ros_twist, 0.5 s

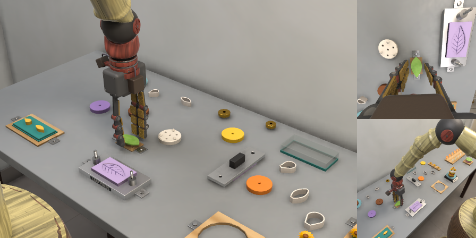R 555 238 34, 0 0 -100, -100 -3 0, 48. Base. Camera -143 -642 737, 60 61 -51, 70 -71 -3

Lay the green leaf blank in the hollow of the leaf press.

twist: {linear: {x: 0.001, y: 0.001, z: -0.001}, angular: {x: 0.00, y: 0.00, z: 0.00}}
gripper: {position: 0.032}
cmd_vel: {linear: {x: 0.000, y: 0.000}, angular: {z: 0.000}}
